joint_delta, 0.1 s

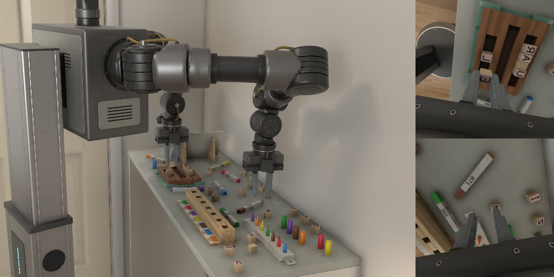R joints 94 43 -118 116 -65 -8 -82, 442 -300 80, 0 1 -100, 89 -46 0, 29. L joints 91 12 -115 118 -68 -10 85, 394 100 77, 0 1 -100, 94 -33 -1, 19. Torso joints 824. Base. Camera -524 -1244 597, 61 75 -26, 78 -62 3

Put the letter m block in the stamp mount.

R459517492446528479478500 L486501495495506485497489 B500500500
